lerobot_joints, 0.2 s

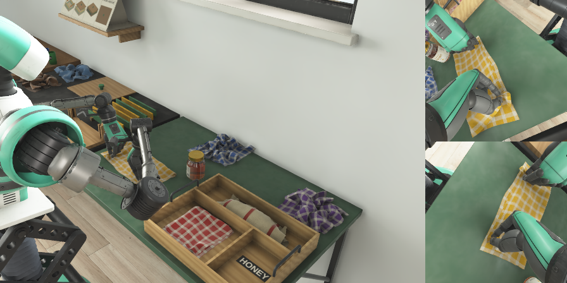R joints 52 30 -59 105 56 -94 -22, 413 -72 23, -6 -47 -88, 12 87 -47, 0, tips 15 41 125, 16 54 126, 7 45 63, -10 43 56, -22 42 51. L joints 41 42 -44 107 68 -86 -44, 427 141 24, 0 27 -96, 0 96 27, 0, tips 16 -40 123, 17 -55 124, 7 -45 63, -10 -42 56, -22 -42 51. Torso joints 238. Base. Camera -236 -1032 888, 62 58 -52, 70 -71 5
{"right_j1.pos": 51.7, "right_j2.pos": 29.6, "right_j3.pos": -59.5, "right_j4.pos": 104.6, "right_j5.pos": 55.8, "right_j6.pos": -93.5, "right_j7.pos": -21.7, "right_grip.pos": 0, "right_thumb_x.pos": 14.8, "right_thumb_y.pos": 41.3, "right_thumb_z.pos": 124.8, "right_index_x.pos": 16.5, "right_index_y.pos": 53.9, "right_index_z.pos": 126.3, "right_middle_x.pos": 6.7, "right_middle_y.pos": 44.7, "right_middle_z.pos": 62.7, "right_ring_x.pos": -10.0, "right_ring_y.pos": 42.7, "right_ring_z.pos": 56.0, "right_little_x.pos": -21.8, "right_little_y.pos": 41.9, "right_little_z.pos": 50.7, "left_j1.pos": 41.4, "left_j2.pos": 41.8, "left_j3.pos": -44.3, "left_j4.pos": 106.6, "left_j5.pos": 68.2, "left_j6.pos": -85.9, "left_j7.pos": -44.3, "left_grip.pos": 0, "left_thumb_x.pos": 16.0, "left_thumb_y.pos": -40.0, "left_thumb_z.pos": 122.8, "left_index_x.pos": 16.8, "left_index_y.pos": -55.0, "left_index_z.pos": 124.1, "left_middle_x.pos": 6.6, "left_middle_y.pos": -44.9, "left_middle_z.pos": 62.6, "left_ring_x.pos": -9.8, "left_ring_y.pos": -42.5, "left_ring_z.pos": 56.1, "left_little_x.pos": -21.8, "left_little_y.pos": -41.8, "left_little_z.pos": 51.2, "t1.pos": 238.1, "forward.pos": 0.0, "left.pos": 0.0, "turn_left.pos": 0.0}

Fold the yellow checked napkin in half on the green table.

{"right_j1.pos": 51.3, "right_j2.pos": 30.1, "right_j3.pos": -59.5, "right_j4.pos": 105.2, "right_j5.pos": 55.8, "right_j6.pos": -93.4, "right_j7.pos": -21.8, "right_grip.pos": 0, "right_thumb_x.pos": 16.7, "right_thumb_y.pos": 60.8, "right_thumb_z.pos": 116.6, "right_index_x.pos": 20.1, "right_index_y.pos": 32.2, "right_index_z.pos": 117.3, "right_middle_x.pos": 6.7, "right_middle_y.pos": 44.7, "right_middle_z.pos": 62.6, "right_ring_x.pos": -10.1, "right_ring_y.pos": 42.9, "right_ring_z.pos": 55.9, "right_little_x.pos": -21.5, "right_little_y.pos": 41.9, "right_little_z.pos": 50.6, "left_j1.pos": 41.1, "left_j2.pos": 42.1, "left_j3.pos": -44.1, "left_j4.pos": 107.0, "left_j5.pos": 68.3, "left_j6.pos": -85.8, "left_j7.pos": -44.4, "left_grip.pos": 0, "left_thumb_x.pos": 17.1, "left_thumb_y.pos": -52.6, "left_thumb_z.pos": 117.9, "left_index_x.pos": 18.5, "left_index_y.pos": -43.1, "left_index_z.pos": 119.5, "left_middle_x.pos": 6.5, "left_middle_y.pos": -45.0, "left_middle_z.pos": 62.6, "left_ring_x.pos": -9.8, "left_ring_y.pos": -42.4, "left_ring_z.pos": 55.9, "left_little_x.pos": -21.1, "left_little_y.pos": -41.2, "left_little_z.pos": 51.4, "t1.pos": 238.1, "forward.pos": 0.0, "left.pos": 0.0, "turn_left.pos": 0.0}
